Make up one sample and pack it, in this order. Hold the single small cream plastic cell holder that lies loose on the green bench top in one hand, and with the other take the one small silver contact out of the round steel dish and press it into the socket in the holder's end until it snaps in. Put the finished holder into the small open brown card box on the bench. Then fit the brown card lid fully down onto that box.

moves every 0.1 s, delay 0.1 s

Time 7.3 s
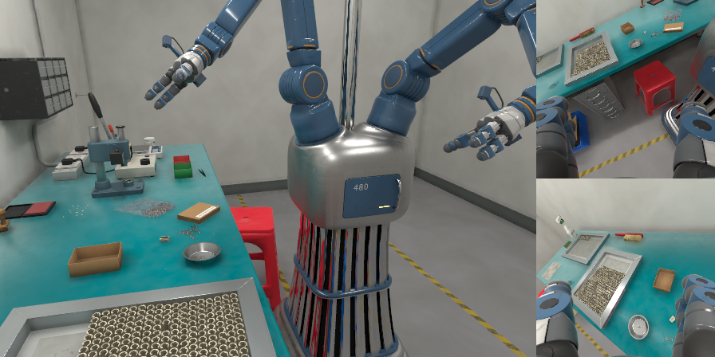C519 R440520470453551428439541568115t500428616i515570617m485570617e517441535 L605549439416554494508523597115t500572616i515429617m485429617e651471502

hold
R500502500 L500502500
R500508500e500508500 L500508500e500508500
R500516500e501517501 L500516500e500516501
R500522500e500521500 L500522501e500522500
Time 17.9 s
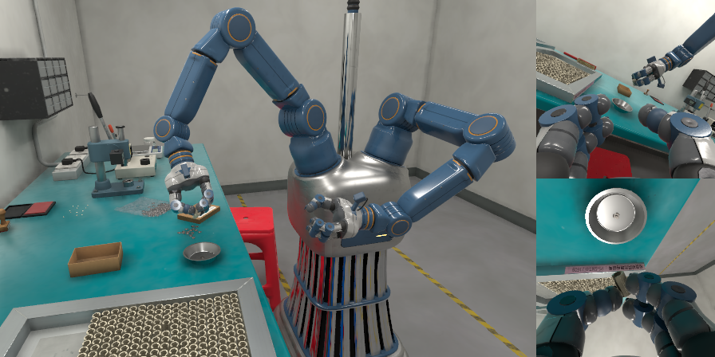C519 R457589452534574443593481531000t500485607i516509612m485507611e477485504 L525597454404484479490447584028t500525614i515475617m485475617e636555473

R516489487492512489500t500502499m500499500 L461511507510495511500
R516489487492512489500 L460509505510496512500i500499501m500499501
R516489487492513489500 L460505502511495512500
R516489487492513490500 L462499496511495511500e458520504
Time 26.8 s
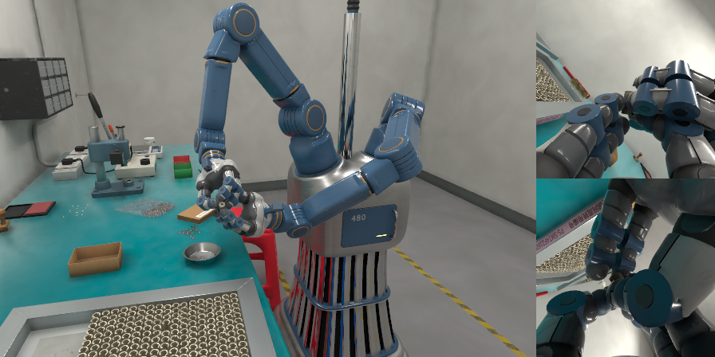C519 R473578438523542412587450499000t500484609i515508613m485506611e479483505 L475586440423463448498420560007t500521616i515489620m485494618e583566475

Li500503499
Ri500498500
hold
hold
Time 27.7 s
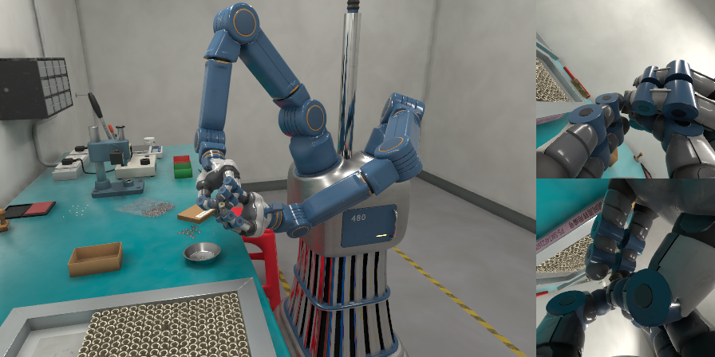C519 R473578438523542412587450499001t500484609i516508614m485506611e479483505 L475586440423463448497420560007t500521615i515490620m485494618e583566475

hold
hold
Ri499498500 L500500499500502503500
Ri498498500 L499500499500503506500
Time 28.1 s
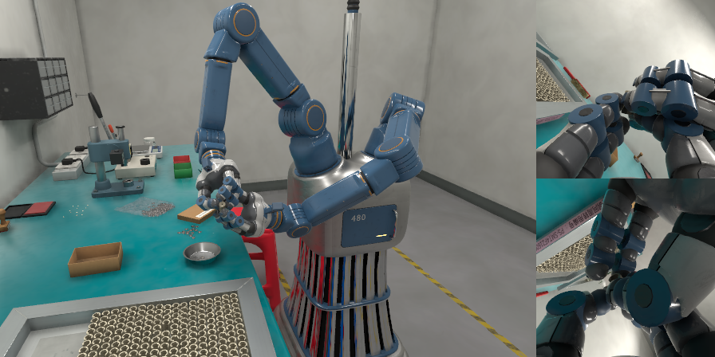C519 R473578438523542412587450499001t500484609i516509615m485506611e479483505 L475586440423462449500421561006t500520615i515490620m485494618e583567475

Ri497498500 L499500499500504507500
L499500500500504506500
L499500500500502504500m500500501
Ri500498500
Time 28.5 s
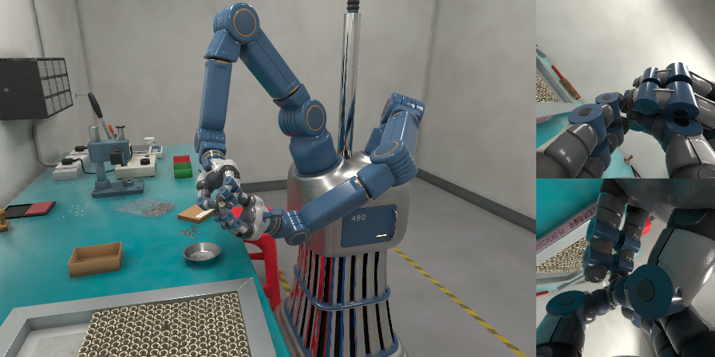C519 R473578438523542412587450499001t500484609i514509616m485506611e479483505 L475586440424455453508421561006t500520615i516490620m485494618e581569477

Ri501498500
R500500500i502498500
Li499503499
hold
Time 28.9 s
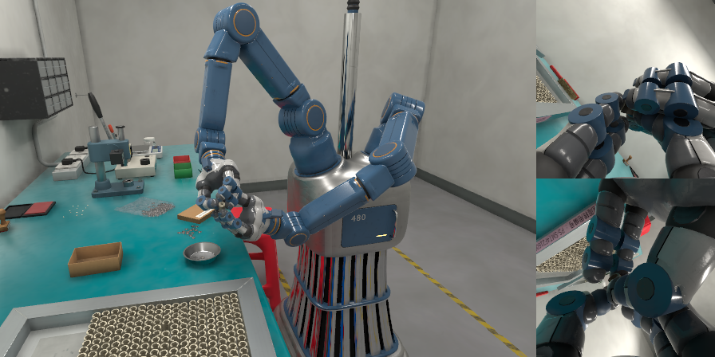C519 R473578438523542412587450499001t500484609i515509617m485506611e479483505 L474586440424455453509421561006t500520615i516490620m485493619e580570477

Ri500498499 Lt500497499
Lm500501499
Li499504499
Ri499498499
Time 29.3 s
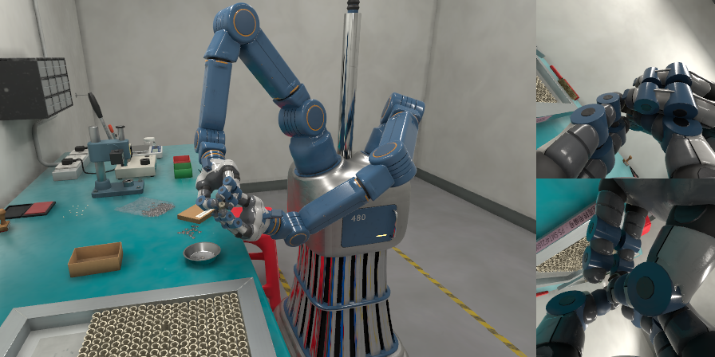C519 R473578438523542412587450499001t500484609i515509617m485506611e479483505 L474586440424455453509421561004t500519615i516490620m485495618e580570477

hold
Lt500498499i499502499
Lt500499499i499500500
Lt500501500i500498500m500499499
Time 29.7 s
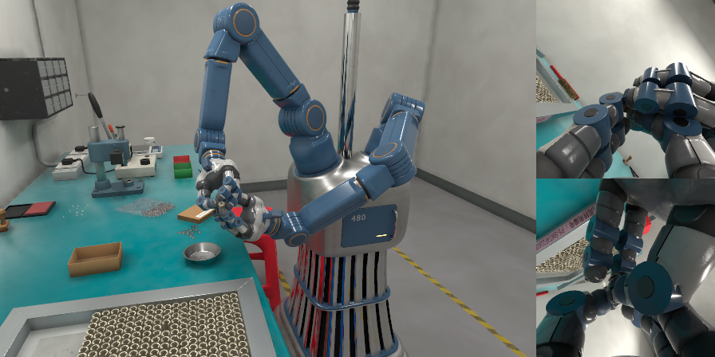C519 R473578438523542412587450499001t500484609i515509617m485506611e479483505 L475586440424455453509421561004t500520615i516492620m485495618e580570477

Lt500501500i500497498m500495499
Lt500502500i499499496m500496498
Lt500503500i499496498m500493500
Ri501498499 L500499500t500505500i499491500m500495499
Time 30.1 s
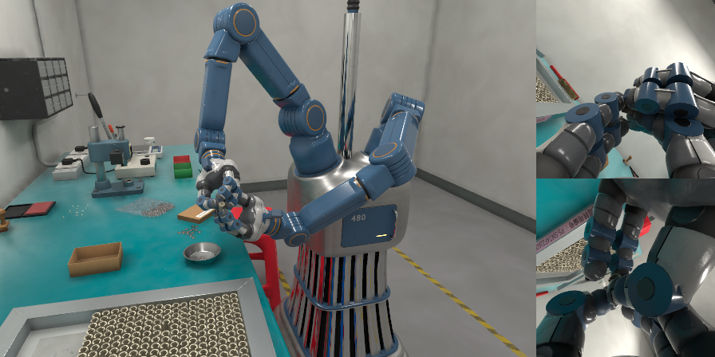C519 R473578438523542412587450499001t500484609i515509617m485506611e479483505 L474586440424455453509421561007t500521615i516490617m485492616e580570477

Li499490500
Ri502498499 Lt500505500i500495499
Li500498500
Lt500504501
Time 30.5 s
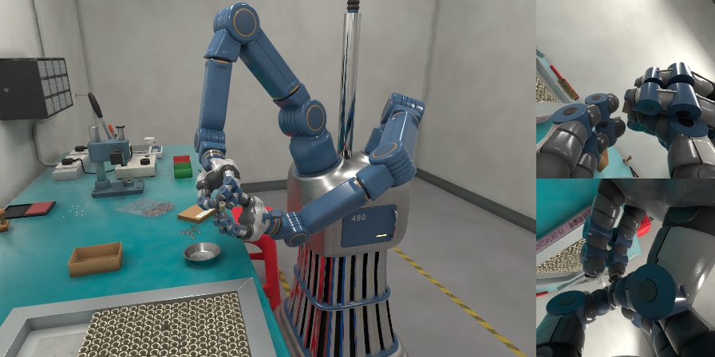C519 R473578438523542412587450499001t500484609i516509617m485506611e479483506 L474586439424455453509421561015t500524614i516484617m485489615e580570477

hold
Li500501500
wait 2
L500499500501503503500e495497501
L499499500502506506500e490496503
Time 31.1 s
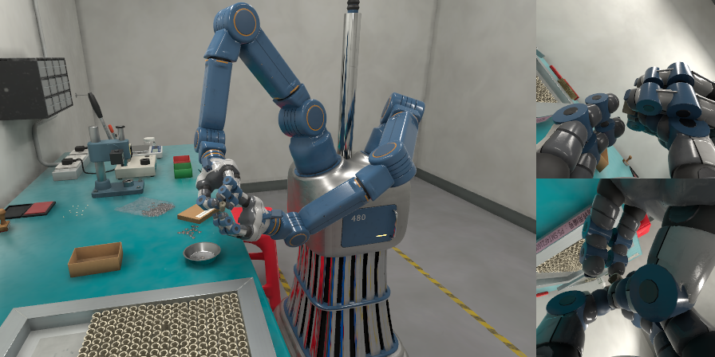C519 R473578438523542412587450499001t500484609i516509617m485506611e480483506 L474586439424455453509421561016t500525615i516484618m485488615e580570477

L499499500502507507500
L500499500502508507500
L501499500502508508500
Ri499498500 L501500499502507507500t500501501
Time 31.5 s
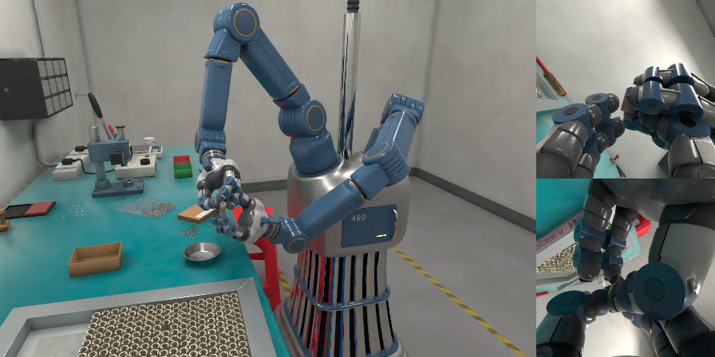C519 R474578438523542412587450499001t500485609i516510617m485506611e480483506 L474586440425447461525422557017t500526615i516484617m485488615e575572480

Ri498498500 L501500499502504505500
L501500499501501502500
Ri500498500
Ri502498500 Lt500500499
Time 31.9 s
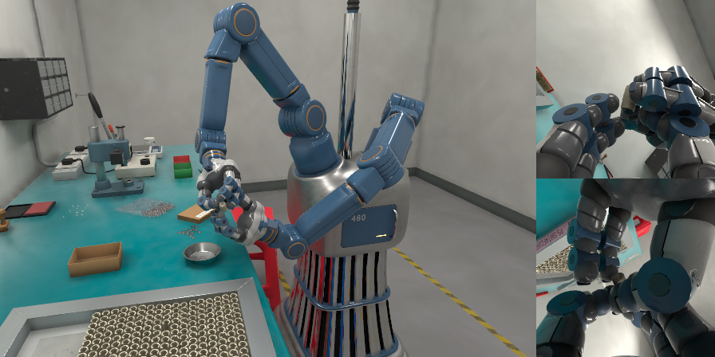C519 R474578438523542412587450499001t500485608i514511619m485506611e480483506 L474586440426443463532423555017t500526616i516484617m485488615e574573481

Lt500497501
Ri502498500 Lt500497501
Lt500497501
Ri501498500 Lt500496500
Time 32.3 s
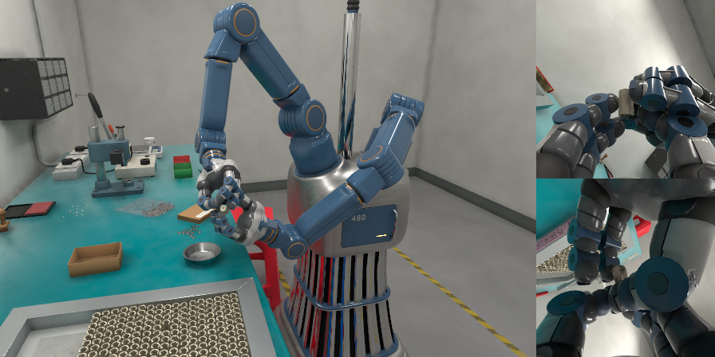C519 R474578438523542412587450499002t500485608i514512620m485506611e479483505 L474586440426443463532423555015t500524616i516484617m485488615e574573481

Ri501498500 Lt500496499
hold
Ri501496499
Ri501497499
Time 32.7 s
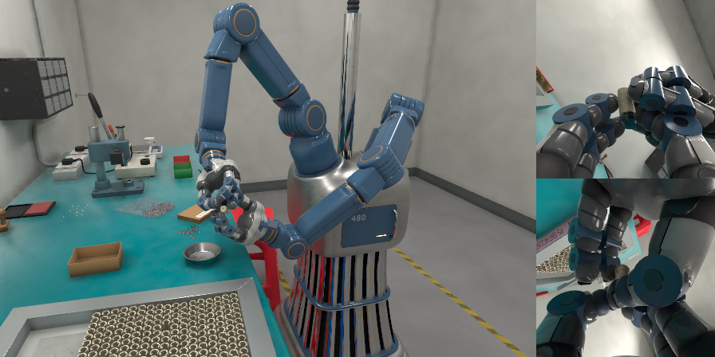C519 R473578437523542412587450499003t500485608i514514622m485506611e479483505 L474586440426443463532423555011t500520616i516484617m485488615e574573481

hold
Ri501496498
Ri501497499
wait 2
R498494501t500499499i502498490m500508499
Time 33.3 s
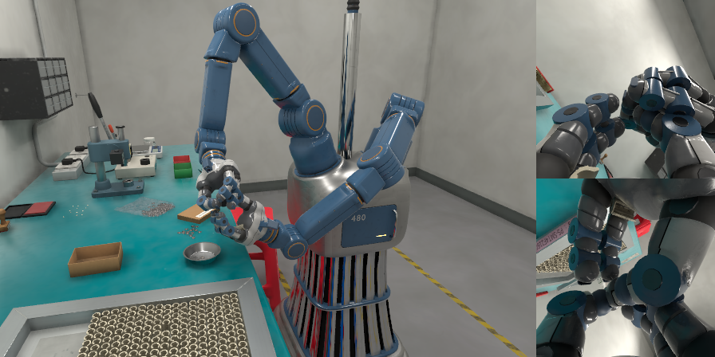C519 R473578438523542412587450499003t500485608i514514622m485506611e479483505 L474586440426443463532423555011t500519616i516484617m485488615e574573481

R498488500t500493499i502509479m500513499
R498480498t500490500i502519482m500516500
R497475496500499501500i500517494m500513500
R494472495501496504500i500509503m500508500
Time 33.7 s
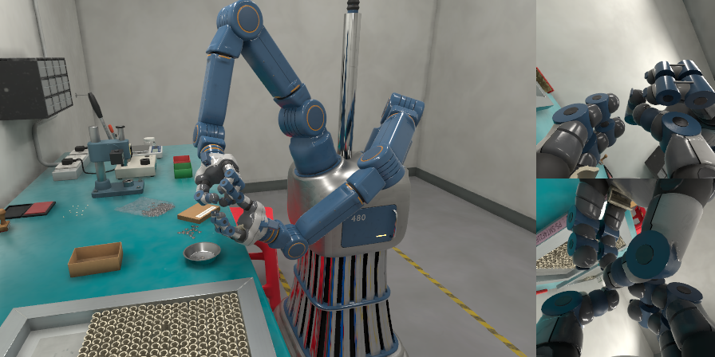C519 R473574437523542412587450499013t500480608i516516606m485515609e482480508 L474586440426443463532423555011t500519616i516484617m485488615e574573481

R490471495503492507500i500502505
R488479497504489509500i500499503
R487489499504487511500
R487494499504486511500
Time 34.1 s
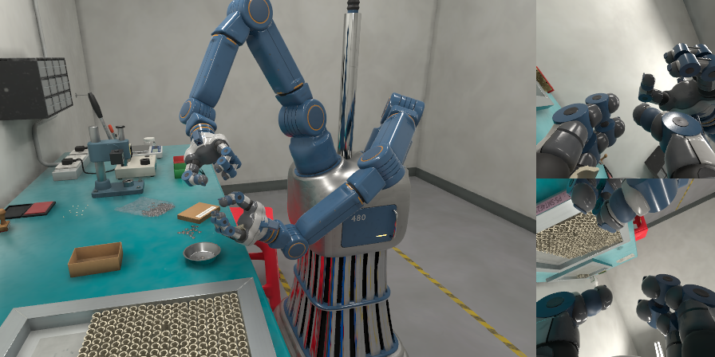C519 R468562435529549418592461509026t500475608i516524609m485523609e488476514 L474586440426444463532423555011t500519616i516484617m485488615e574573481

R487497499505486511500
R487498499505487512500
R488498500504487512500
R488499500504486512500
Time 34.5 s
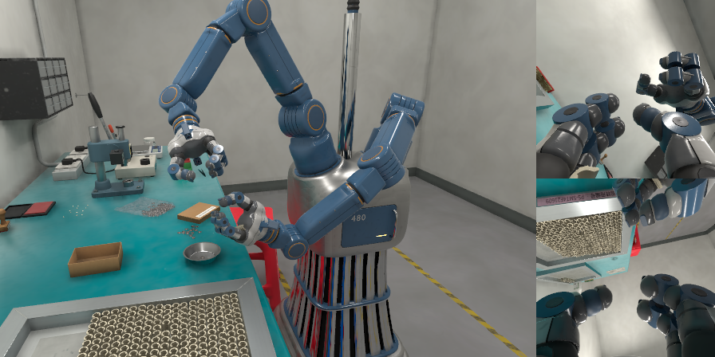C519 R462560435536560429593476527026t500475608i516524609m485523609e486477512 L474586440426444463532423555011t500519616i516484617m485488615e574573481

R488499500505486511500
R488499499505487511500
R488499500504487512500
R488499500504487512500
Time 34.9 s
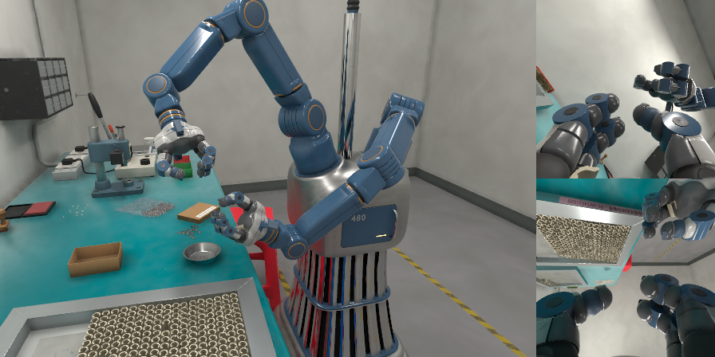C519 R457560435538571441589490545026t500475608i516524609m485523609e485479509 L474586440426444463532423555011t500519616i516484617m485488615e574573481

R488499500505487512500
R487499500505487512500
R488499500505486511500
R488499500504486511500
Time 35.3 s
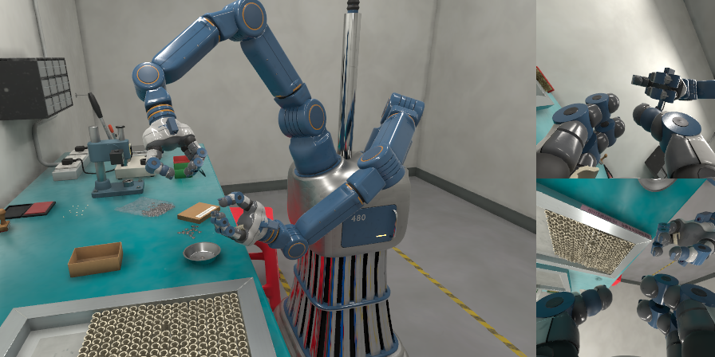C519 R452560435535581453580500560026t500475608i516524609m485523609e484480506 L474586440426444463532423555011t500519616i516484617m485488615e574573481

R488499499504487512500
R488499499505487512500
R489498500505487512500
R488499500504487511500
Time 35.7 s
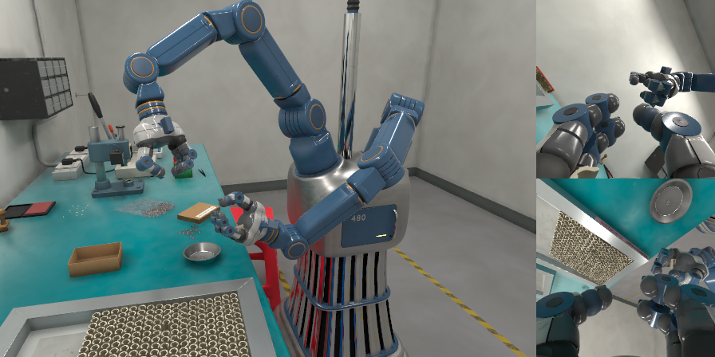C519 R446559434529589466564508576026t500475608i516524609m485523609e483482503 L474586440426444463532423555011t500519616i516484617m485488615e574573481

R488499500504487511500
R488499500505487512500
R489499500505486512500e498503496
R489499500505486512500
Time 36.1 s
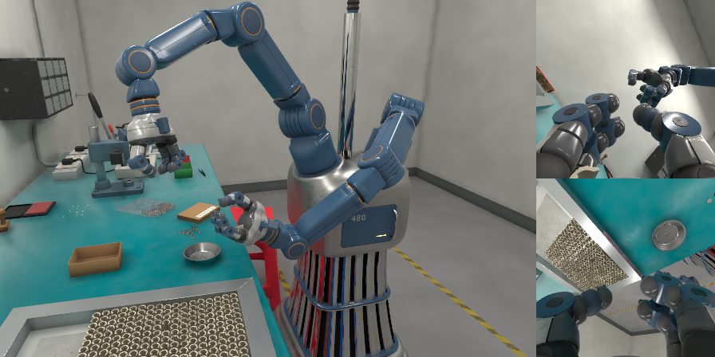C519 R440559434516596479543513590026t500475608i516524609m485523609e482484499 L474586440426444463532423555011t500519616i516484617m485488615e574573481

R487499500504487512500
R488499500504487512500
R489499500505487512500
R488498500505487512500
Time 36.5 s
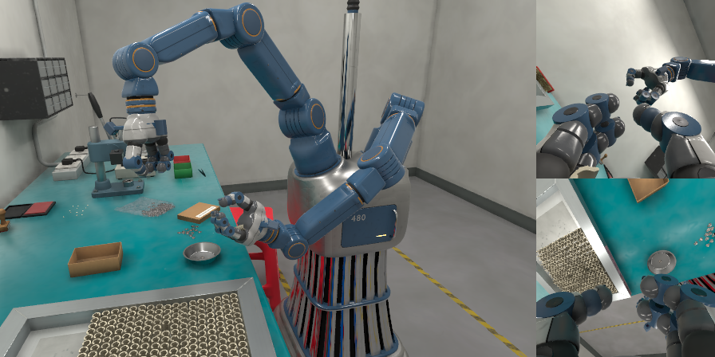C519 R435559434502599488521512597026t500475608i516524609m485523609e483485497 L474586440426444463532423555011t500519616i516484617m485488615e574573481

R488499500504487511500
R488500500504487511500
R488499500505486512500
R489499500505486512500
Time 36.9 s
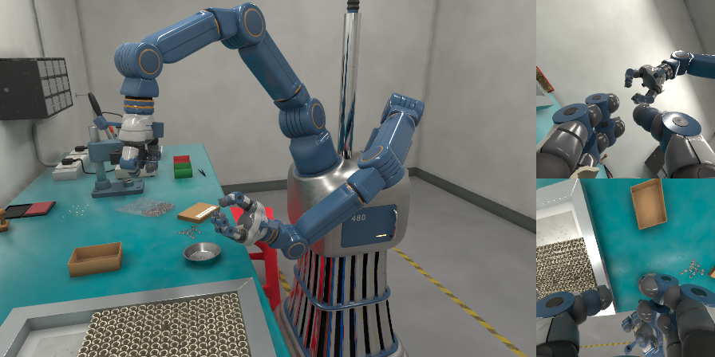C519 R430558434489599493501507600026t500475608i516524609m485523609e483485496 L474586440426444463532423555011t500519616i516484617m485488615e574573481

R490499501504488511500
R493499500502493507500
hold
hold
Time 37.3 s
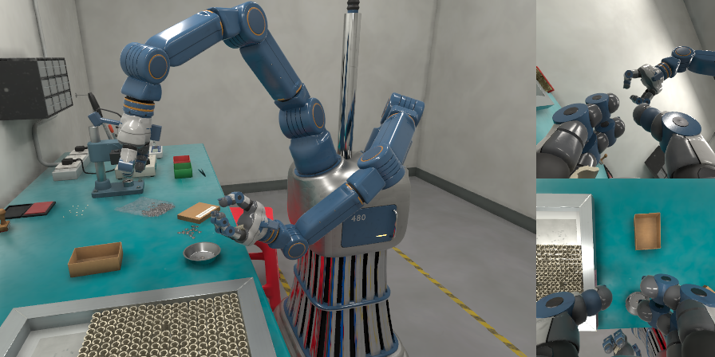C519 R426558434475597495483500599026t500475608i516524609m485523609e484484496 L474586440426444463532423555011t500519616i516484617m485488615e574573481

R500500501500500500500
hold
R500501501 L500499500
R500504500e499505501 Le501500498
R500508500e499510501 L500499500e503501496
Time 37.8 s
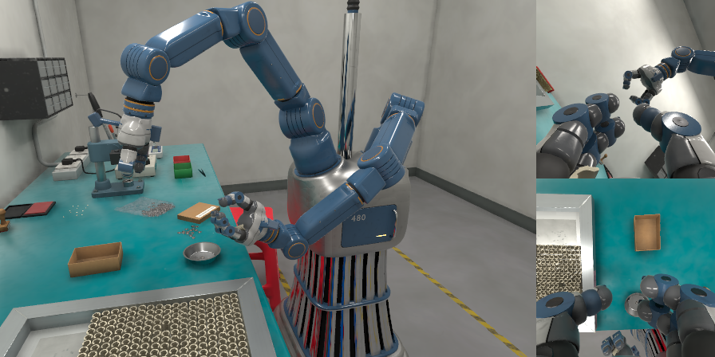C519 R426559434475597495483500599026t500475608i516524609m485523609e484484496 L474586440426444463532423555011t500519616i516484617m485488615e574573481

R500512500e500513500 Le504503495
R501513500e501514500 Le505503494
R500515500e500517500 Le506505494
R500517501e500519500 Le506505494
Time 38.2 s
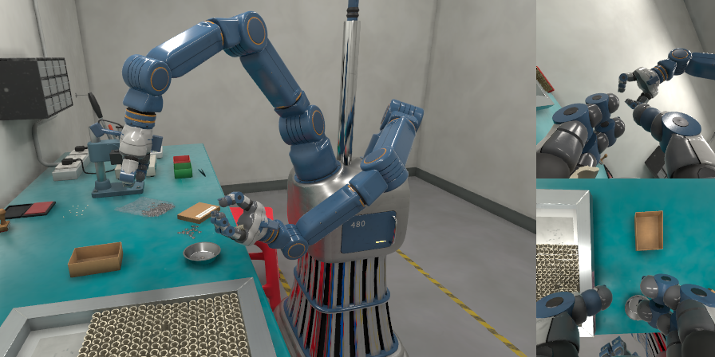C519 R426564434475597495483500599026t500475608i516524609m485523609e484490496 L474586440426444463532422555011t500519616i516484617m485488615e576574479

R500519501e500519500 Le506505494
R500520500e500520500 Le506506495
R500519500e500520500 Le506506495
R500518500e500519500 Le505506496
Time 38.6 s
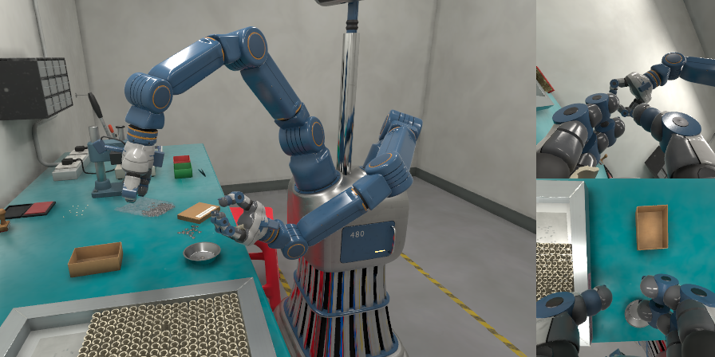C519 R426574434475597495483500599026t500475608i516524609m485523609e484501496 L474586440426444463532422555011t500519616i516484617m485488615e579578476

R500517500e500517500 Le504506497
R500515501e500515500 Le504506497
R500513501e500513500 L500500501e503505498
R500510500e500510500 Le502504499
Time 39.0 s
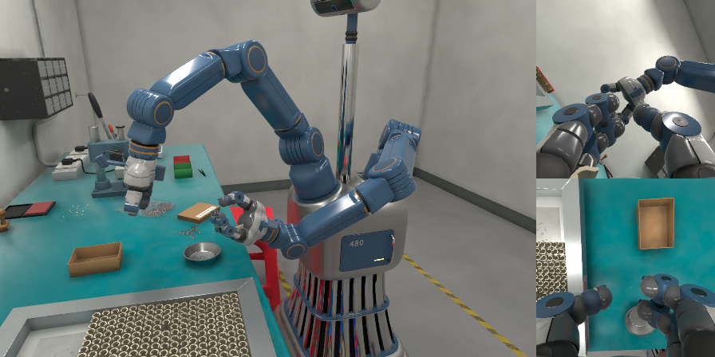C519 R426581434475597495483500599026t500475608i516524609m485523609e484506496 L474586440426444463532422555011t500519616i516484617m485488615e580580475

R500506500e500507500 L500500500
R500503500
hold
hold
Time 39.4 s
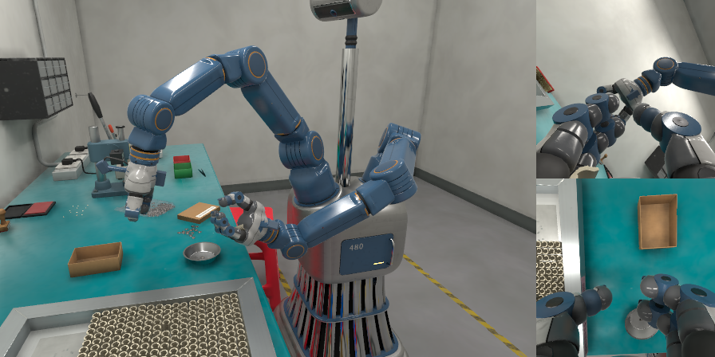C519 R426583434475597495483500599026t500475608i516524609m485523609e484509496 L474586440426444463532423555011t500519616i516484617m485488615e581581474

hold
L498502498501502499500t500497500i500503500m500499502
L496504496503503498500t500495500
L493506494505504497500t500497500i500501500m500498502
L491507493505506497500t500498499i500503499m500501500
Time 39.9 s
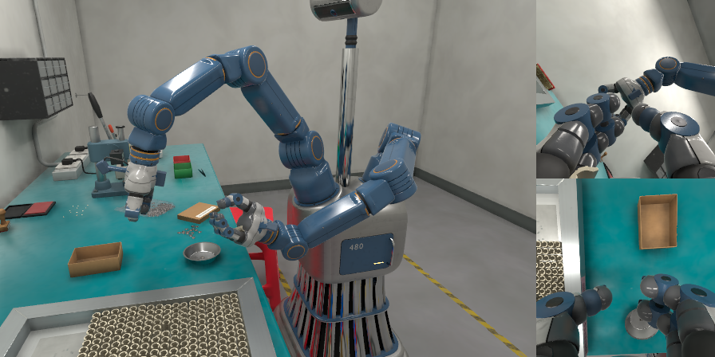C519 R426583434475597495483500599026t500475608i516524609m485523609e484509496 L473587439424445464532421552009t500517616i516485618m485487617e581581474

L491508493505506497500t500498500i500501500m500500501
L492508493505505496500t500498499i500502499m500501499
L492508493506505495500t500496498i500504498m500503498
L492509493505506495500t500500501i499500500m500499500
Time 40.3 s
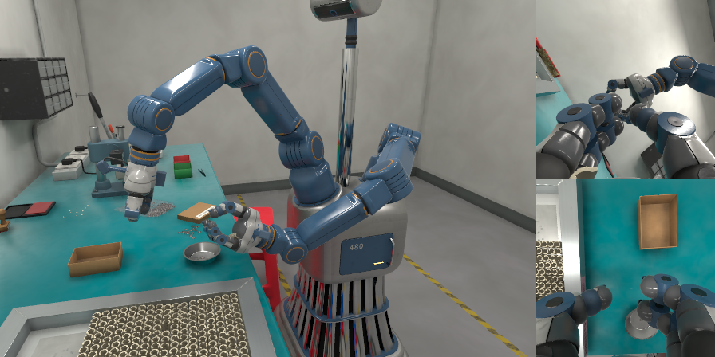C519 R426583434475597495483500599026t500475608i516524609m485523609e484509496 L469590435419452466532416543005t500515615i516487617m485487617e578581475

L492511494505505495500i500499501m500499501
L492512495505504495500t500501501i500498501
L493512496505504494500
L493512496505504493500
